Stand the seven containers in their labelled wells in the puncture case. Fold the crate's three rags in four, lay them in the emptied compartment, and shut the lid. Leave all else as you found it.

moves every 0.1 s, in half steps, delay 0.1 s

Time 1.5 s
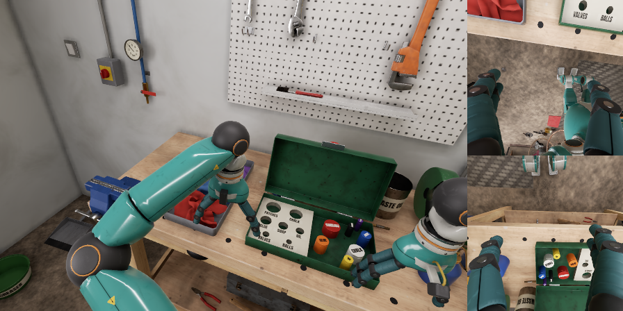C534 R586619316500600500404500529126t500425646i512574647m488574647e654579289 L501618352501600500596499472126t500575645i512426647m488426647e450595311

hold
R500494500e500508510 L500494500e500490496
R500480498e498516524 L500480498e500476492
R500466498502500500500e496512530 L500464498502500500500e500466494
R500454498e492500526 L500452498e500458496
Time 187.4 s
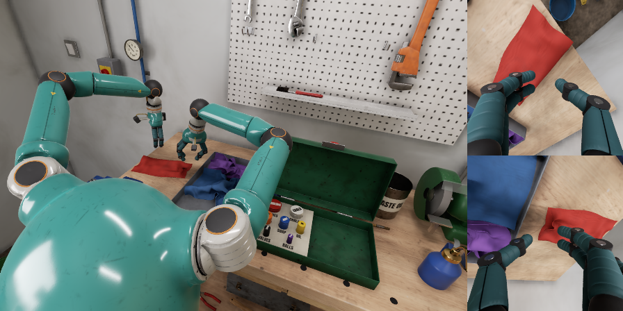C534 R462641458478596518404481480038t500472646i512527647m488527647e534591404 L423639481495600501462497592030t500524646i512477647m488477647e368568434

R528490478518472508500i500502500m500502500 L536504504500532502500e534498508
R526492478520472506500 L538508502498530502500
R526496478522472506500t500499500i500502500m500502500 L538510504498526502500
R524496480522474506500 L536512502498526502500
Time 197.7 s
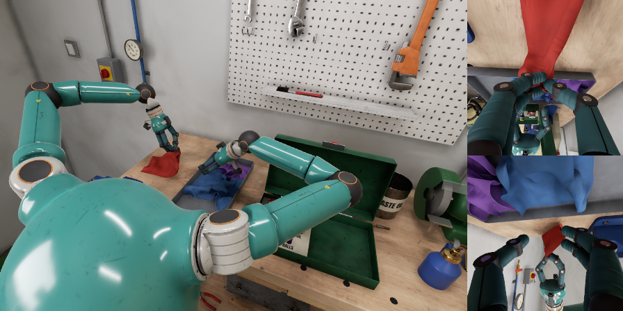C534 R482638442441570541447506415049t500467646i512532647m488532647e573602369 L445633461542590489532497595000t500506643i512494645m488493644e355576433

L494486492498502492500
L496494496498500494500
L500498498
hold
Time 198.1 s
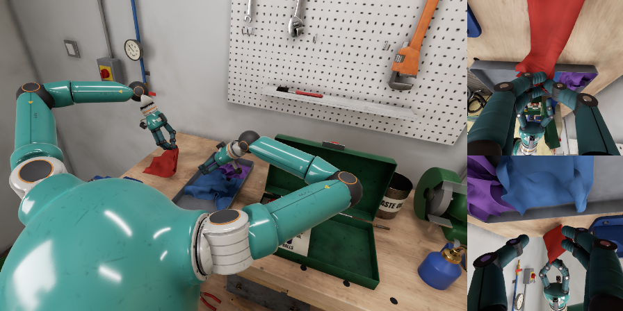C534 R482638442441570541447506415049t500467646i512532647m488532647e573602369 L444630459548587487533496594000t500506643i512494645m488493644e350577430

hold
hold
R498500498500502502500
R494498496498504502500t500499500i500501500m500501500
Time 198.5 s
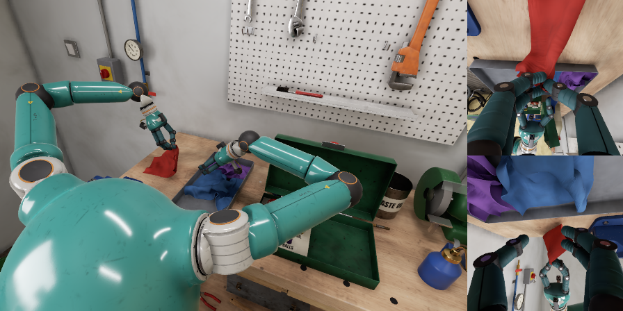C534 R482638442441570541447506415049t500467646i512532647m488532647e573602369 L444629459549586487533496594000t500506643i512494645m488493644e350577430

R490496494496508504500
R486494492496512506500
R480492488496518510500
R476490484494522512500t500499500i500501500m500501500
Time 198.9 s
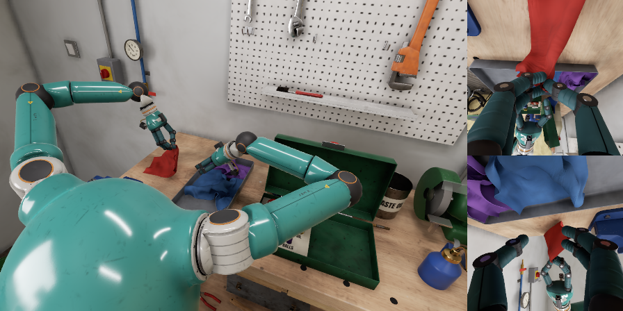C534 R479637441442568544441501420050t500466646i512533647m488533647e573602369 L444629459548586487533496594000t500506643i512494645m488493644e350577430

R474488484494524512500
R474488484494524514500
R472490484492524514500
R472490482490524514500t500499500i500501500m500501500
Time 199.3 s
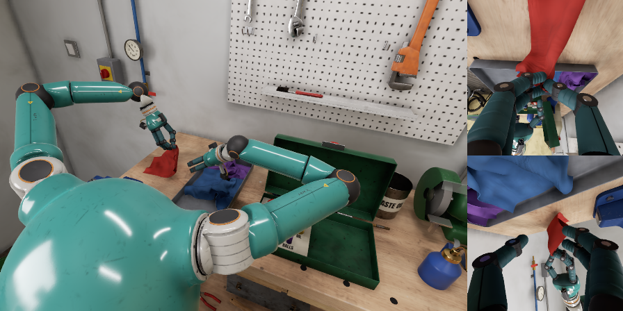C534 R474635437444565551427491432051t500465646i512533647m488534647e572602371 L444629459548586487533496594000t500506643i512494645m488493644e350577430

R470488482492524514500
R472490484492526514500
R472490484492526514500
R472488484492524514500t500499500i500501500m500501500
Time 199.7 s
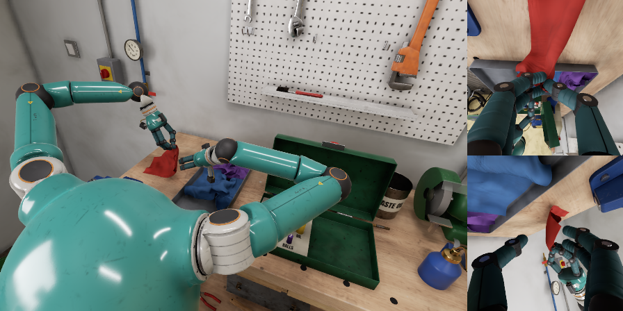C534 R467633434448563558417479448052t500465646i512534647m488534647e569604376 L444629459548586487533496594000t500506643i512494645m488493644e350577430

R472488486494524514500
R474492488494526514500i500501500m500501500e470504536
R476496490492524512500e468504538
R476500496492522512500e464510538 Le500494498
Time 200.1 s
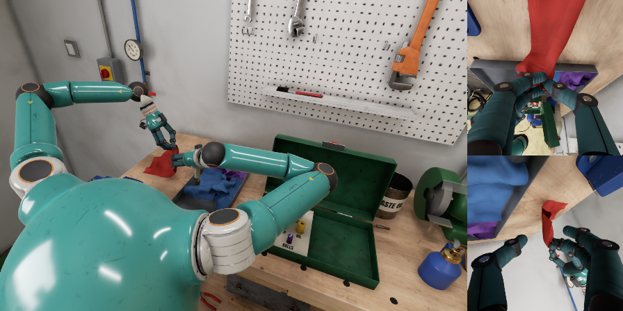C534 R461630431453560564412468465054t500464646i512535647m488535647e564606383 L444629459548586487533496594000t500506643i512494645m488493644e350577430

R472510508
R470518520498504502500
R476522522
R484518520
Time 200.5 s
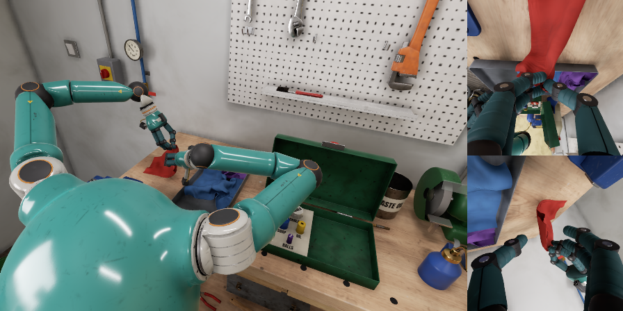C534 R455633433456561566411464474054t500464646i512535647m488535647e556609391 L444630459548586487533496594000t500506643i512494645m488493644e351576430

R490514514
R496508508
R498504504
hold
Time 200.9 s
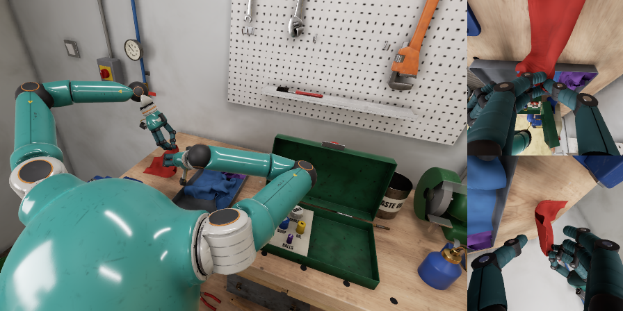C534 R454635436456561566411464474054t500464646i512535647m488535647e554611393 L444629459548586487533496594000t500506643i512494645m488493644e351576430

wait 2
R498502502
R498504506t500501500i500499500m500499500
R494508512t500505499i500497499m500497499
R492512518t500503500i500497500m500497500
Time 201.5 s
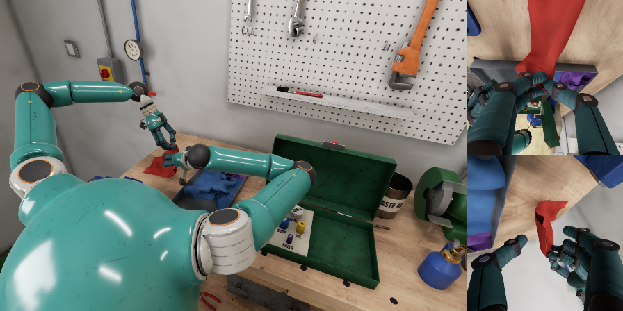C534 R453636437456561566411464473054t500464646i512535647m488535647e553612393 L444629459548586487533496594000t500506643i512494645m488493644e351576430

R490514522t500506499i500495499m500495499
R490516522t500501500i500498500m500497500
R490516522t500506499i500496499m500496499
R490514524t500501501i500498501m500498501
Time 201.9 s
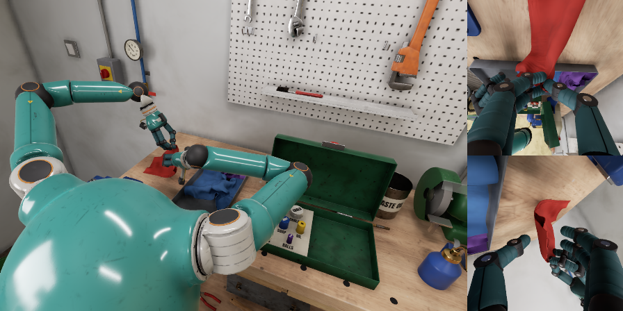C534 R451639441456561566411464474044t500469645i512531646m488531646e551614395 L444630459548586487533496594000t500506643i512494645m488493644e351576430

R488514524t500505499i500496500m500496500
R488516522t500501501i500498501m500498501
R492514518t500504500i500497500m500497500
R494510514t500499500i500499500m500499500
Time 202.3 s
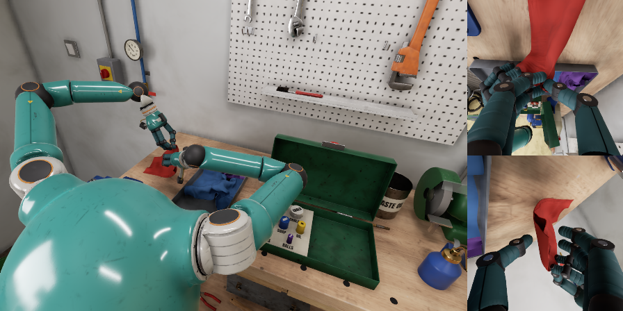C534 R449643446456561566411464473037t500473645i512528646m488527646e548617396 L444629459548586487533496594000t500506643i512494645m488493644e351576430

Rt500499500
hold
R500500500
Rt500505499i500496499m500496499
Rt500502500i500498500m500498500
Rt500507498i500494499m500494499
Rt500502501i500498501m500498501
Rt500503500i500498500m500498500
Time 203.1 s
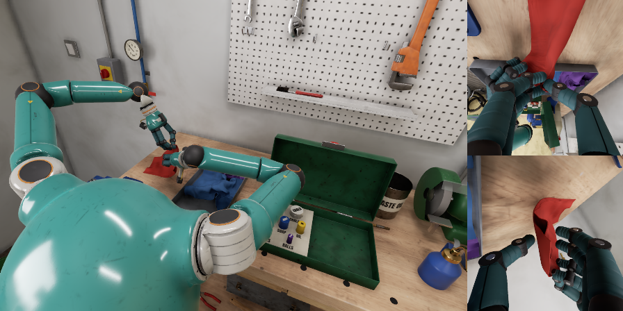C534 R448644448456561566411464473028t500477644i512523646m488522646e547618397 L444629459548586487533496594000t500506643i512494645m488493644e351576430

Rt500509497i500493498m500493498
Rt500499500i500499500m500499500
Rt500500501i500498501m500498501
Rt500500501i500499500m500499500
Rt500500501i500499500m500500501
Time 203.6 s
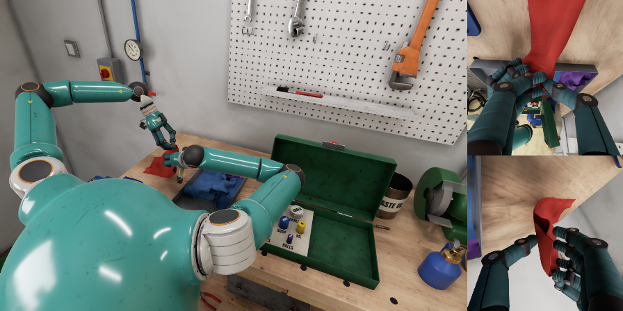C534 R448644448456561566411464473023t500480644i512520646m488520646e547618397 L444629459548586487533496594000t500506643i512494645m488493644e351576430

Rt500505499i500495499m500496499
Rt500501501i500498501m500498501
Rt500503500i500498500m500497500
Rt500510497i500493498m500492498
Rt500500501i500500501m500499500
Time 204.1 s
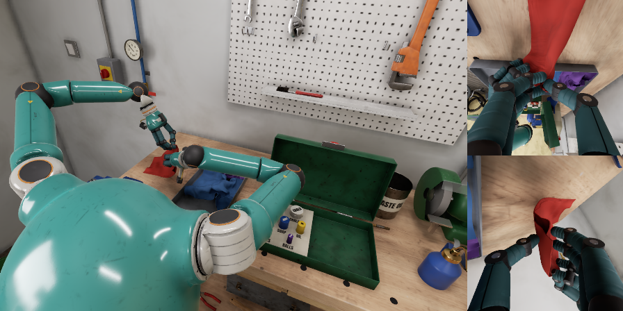C534 R448644448456561566411464473017t500483645i512516646m488517647e547618397 L444629459548586487533496594000t500506643i512494645m488493644e351576430

Rt500500501i500499501m500499501
Rt500503499i500497499m500497499
Rt500513494i500489496m500489496
Rt500520490i500485493m500484493
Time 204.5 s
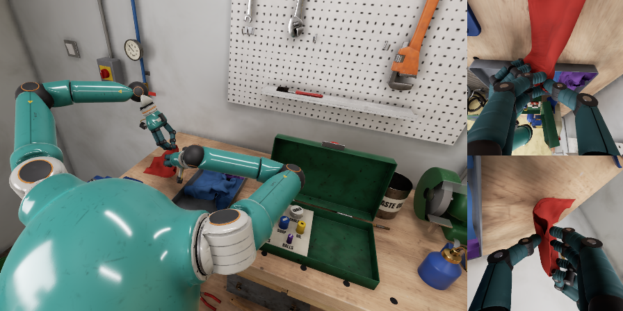C534 R448644448456561566411464473010t500486645i512514646m488513646e547618397 L444629459548586487533496594000t500506643i512494645m488493644e351576430

Rt500515493i500488495
hold
Ri500489496
Rt500513494m500489496
hold
Ri500488495
Rt500514493m500488495
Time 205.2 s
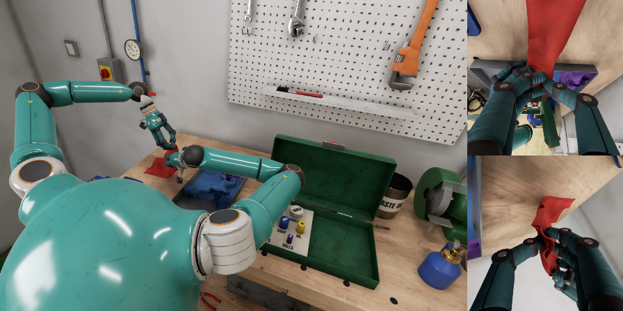C534 R448644448456561566411464473000t500494643i512509645m488508645e547618397 L444629459548586487533496594000t500506643i512494645m488493644e351576430

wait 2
Rm500487495
Ri500487495
R500498500 L500498500502500500500
R502494500500498498500t500515492i500487494m500487494 L500496500
R504488500500494492500i500487494 L500492498
R504484500500490488500 L500486498502498500500
R506478498498488486500 L500482498504498500500
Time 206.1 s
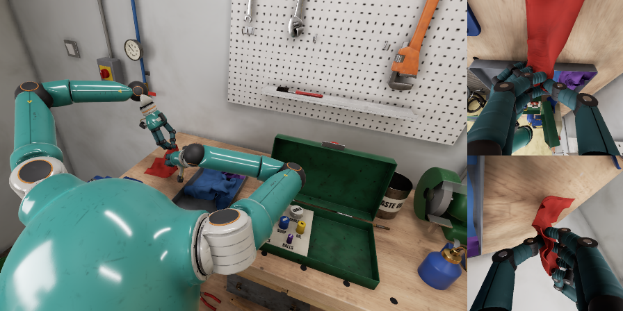C534 R448643448456562565410466472000t500494643i512508645m488507645e548615397 L444629459548587487533495594000t500506643i512494645m488493644e350576430

R506472496498486484500 L500480498504498498500
R508468496498484482500 L500478498504498498500
R508468496498484480500 L500476498506498500500
R508468496498484480500 L500476496506498500500
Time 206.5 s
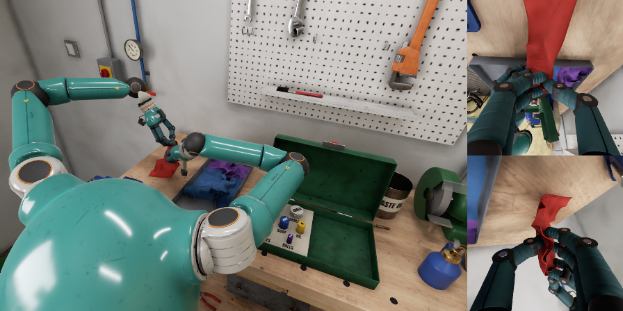C534 R450637447457568560410477462000t500494643i512508645m488507645e548606397 L444624458550586491531492595000t500506643i512494645m488493644e349574429

R508468498498484480500 L500478496504496498500
R508468498498482480500 L500476496504496498500
R510468498498482478500 L502476496504498498500
R510466498498484478500 L502476496504498500500
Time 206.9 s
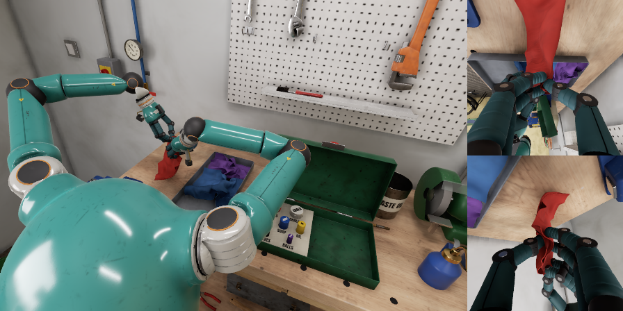C534 R452630446461575553413490451000t500494643i512508645m488507645e547596398 L444619457550586495529488595000t500506643i512494645m488494644e348572427

R510464498498484480500 L502474496506498500500
R512462498500484480500 L504472496506498498500
R516460498500484480500 L504474494504496498500
R516458500498484480500 L506472492504496500500
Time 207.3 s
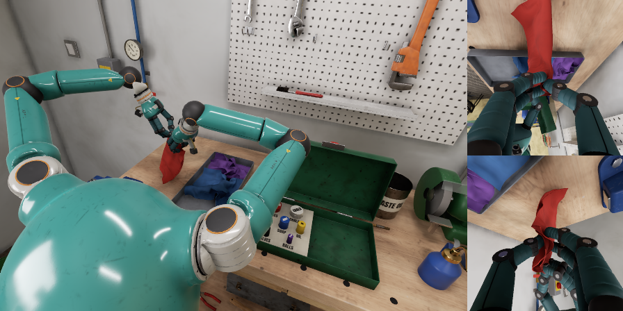C534 R454622446467581548420502441000t500494643i512508645m488507645e545587397 L444613457551586500527484595000t500506643i512494645m488494644e348570425

R516460500498484480500 L506472492506498500500
R516458498498482480500i500487494e486458494 L506472492506498498500
R516458498498484480500e486460494 L506472492504498498500
R516458500498484478500m500487494 L506470492504498500500e502482492
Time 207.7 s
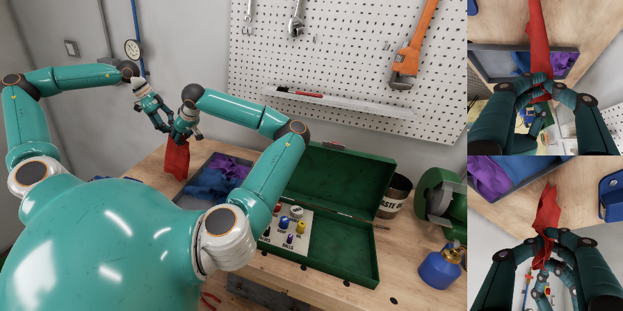C534 R458613445474587542429513430000t500494643i512507645m488507645e543579396 L446607455552586504525480595000t500506643i512494645m488494644e347568424

R516460500498484478500 L506472492504496500500
R516458498498484480500 L506472492506496498500
R518462498498484480500 L508476492
R520462498500484480500 L510476492504498500500
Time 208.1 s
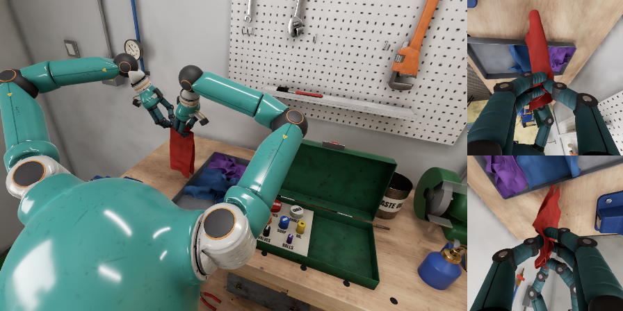C534 R462604445483591538441522422000t500494643i512507645m488507645e539572396 L447601453552585508523477595000t500506643i512494645m488494644e348565423

R522466496500484480500 L512480492506498500500
R532472490498488484500 L522480486
R544476482498494490500 L534482480502498500500
R556484478500498496500 L548488476
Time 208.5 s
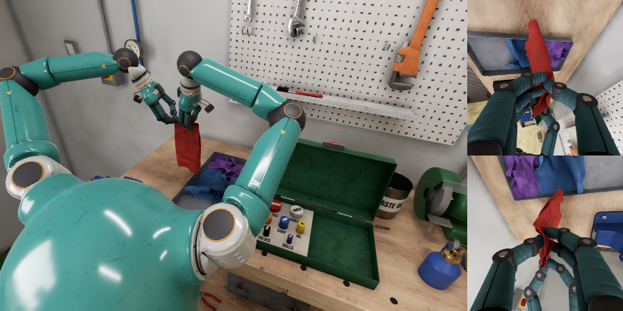C534 R467596443492593536455528415000t500494643i512507645m488507645e537567394 L450596451553584512522474594000t500506643i512494645m488494644e350562423

R562494474 L554494476
R564498470 L556498476e544478508
R562498470 L556500474e544478506
R564498470 L558500472e550478506
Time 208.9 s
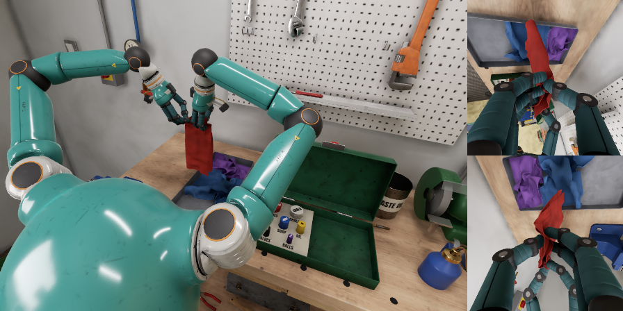C534 R479594438492593536457529415000t500494643i512507645m488507645e547568388 L462594445553584512521473594000t500506643i512494645m488494644e359558425

R564498470 L558500474
R564498472e548506452 L558502474
R562500472e548506448 L556502474
R560500472 L554502474
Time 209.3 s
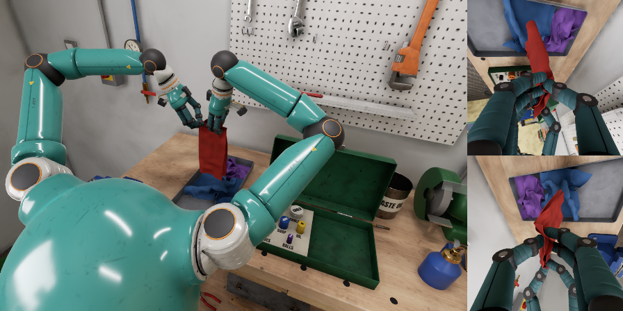C534 R492594432492593536457529415000t500494643i512507645m488507645e558570379 L475593438553584512521473594000t500506643i512494645m488494644e371553426

R558498472 L554500476
R552498476 L546502480
R544500480 L536502482
R530500486 L524502488
